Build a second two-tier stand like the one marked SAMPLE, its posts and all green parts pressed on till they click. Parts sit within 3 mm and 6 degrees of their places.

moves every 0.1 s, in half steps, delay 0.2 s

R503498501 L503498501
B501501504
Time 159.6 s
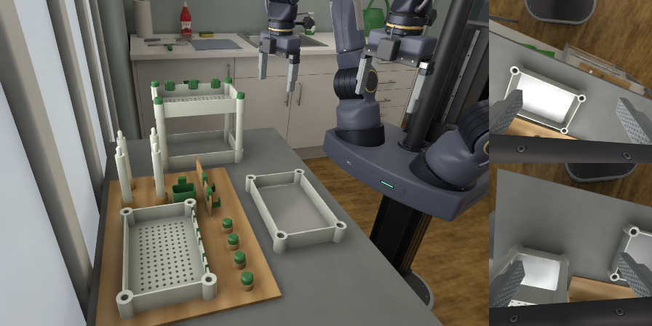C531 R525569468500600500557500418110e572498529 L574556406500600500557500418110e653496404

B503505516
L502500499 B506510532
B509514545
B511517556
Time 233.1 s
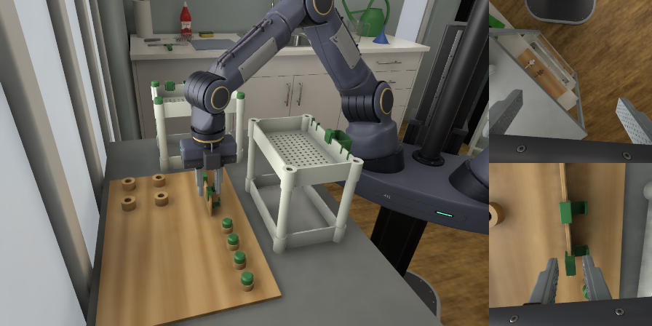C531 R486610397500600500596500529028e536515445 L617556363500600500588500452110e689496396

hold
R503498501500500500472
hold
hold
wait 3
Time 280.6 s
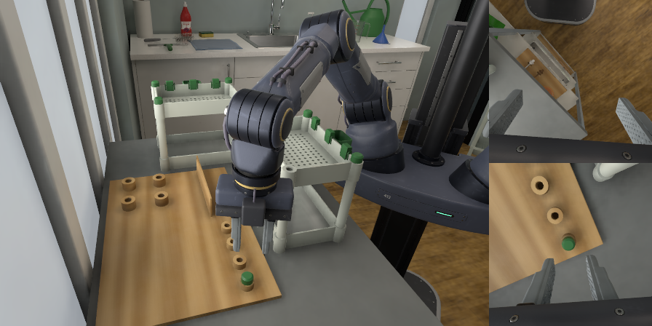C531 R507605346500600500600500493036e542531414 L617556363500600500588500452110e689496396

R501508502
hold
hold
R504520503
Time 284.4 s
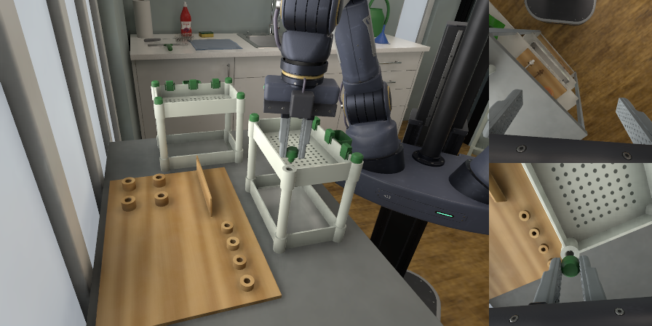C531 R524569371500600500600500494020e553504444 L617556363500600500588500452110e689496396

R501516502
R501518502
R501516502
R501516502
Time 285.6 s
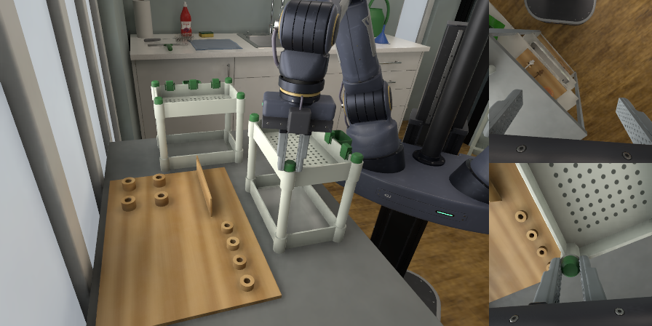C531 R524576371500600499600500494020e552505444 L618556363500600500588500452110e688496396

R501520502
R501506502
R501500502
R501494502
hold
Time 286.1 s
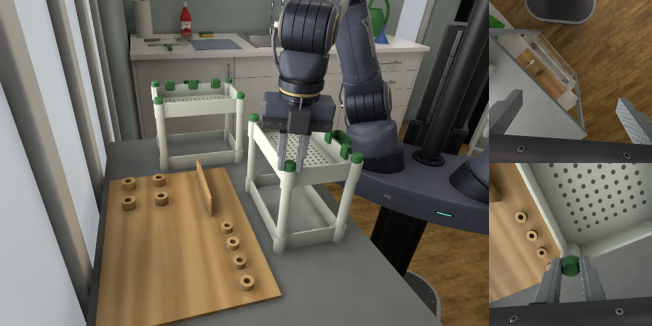C531 R524576371500600500600500494020e552505444 L617556363500600500588500452110e688496396

hold
hold
hold
R502496504500500500540
R502498504500500500540
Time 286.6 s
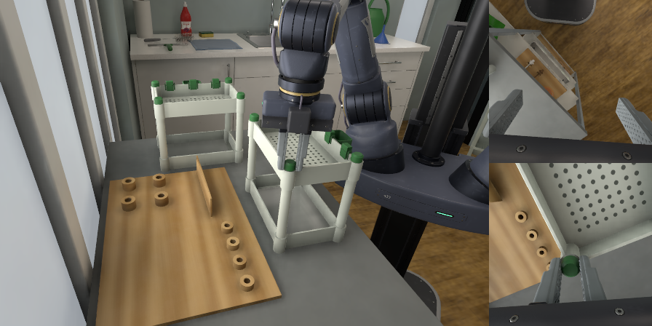C531 R524576371500600499600500494020e552505444 L617556363500600500588500452110e689496396

R501500502500500500540
R501500502500500500540
R501498502500500500540
R503498501500500500540
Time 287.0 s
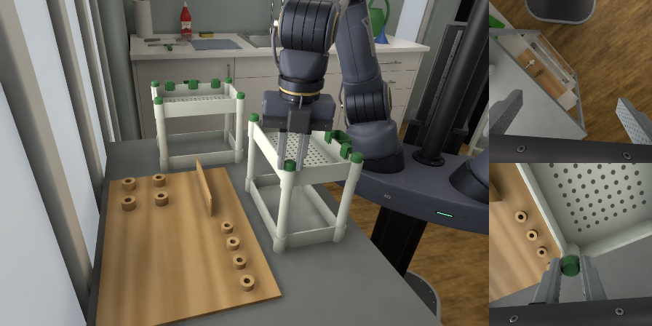C531 R524576371500600499600500494036e552505444 L617556363500600500588500452110e689496396

R503498501500500500540
R503500501500500500540
R501500502500500500536
hold
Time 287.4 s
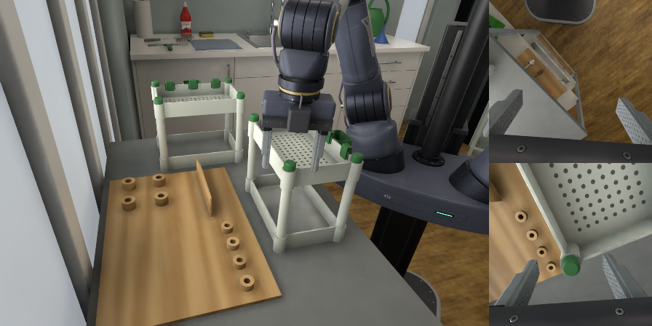C531 R524575371500600499600500494089e552505444 L617556363500600500588500452110e689496396

hold
hold
R503494501
R504476503
R505454506
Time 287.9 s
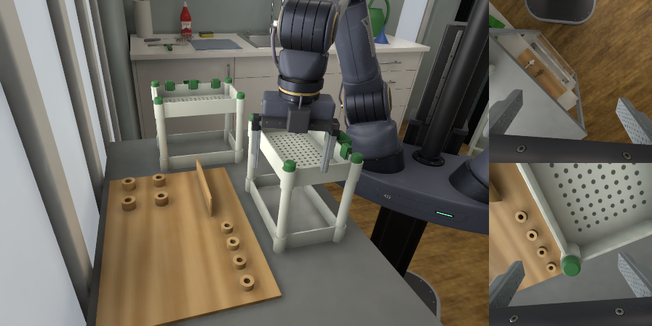C531 R524576371500600499600500494110e552505444 L617556363500600500588500452110e689496396

R516438521
R527430538
R536432551
R541436558
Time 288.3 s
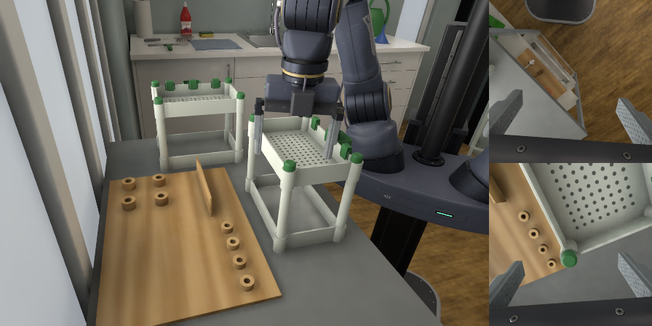C531 R526565374500600499600500494110e555502449 L617556363500600500588500452110e689496396

R541440558
R539442554
R532452544
R524466533
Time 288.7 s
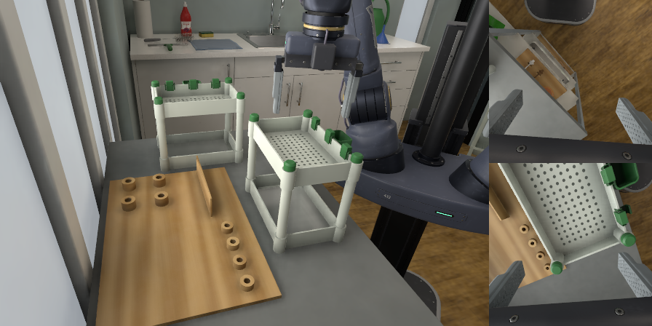C531 R535551386500600499600500494110e560499462 L618556363500600500588500452110e688496396

R513484516
R505494506
hold
hold
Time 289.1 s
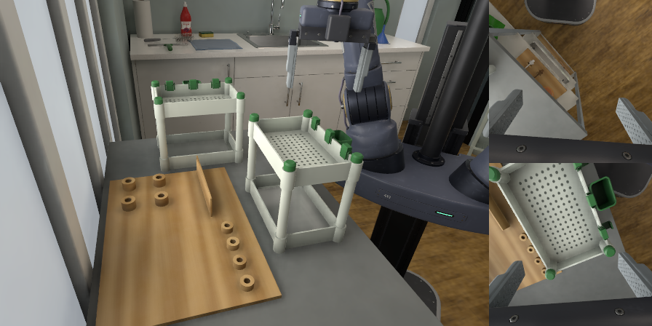C531 R539545392500600499600500494110e561498466 L617556363500600500588500452110e688496396

hold
hold
hold
hold
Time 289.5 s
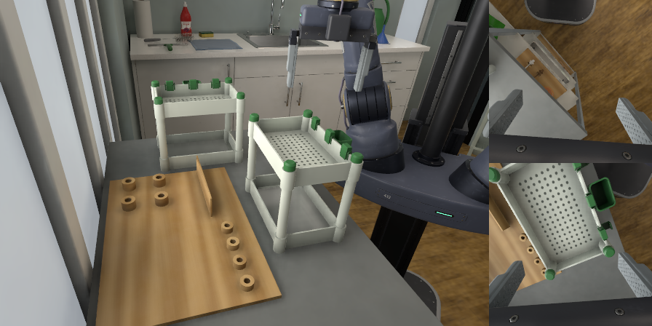C531 R539545392500600499600500494110e561498466 L617556363500600500588500452110e688496396

hold
hold
hold
hold
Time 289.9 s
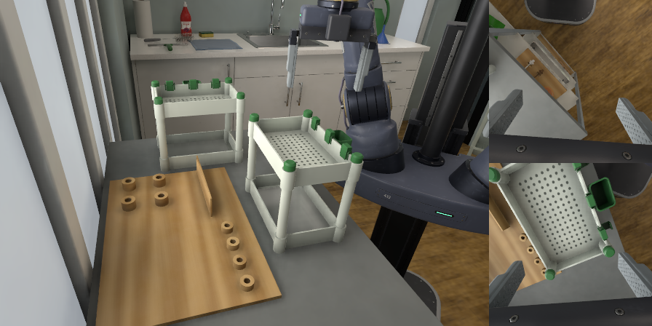C531 R539545392500600499600500494110e561498466 L617556363500600500588500452110e688496396

done
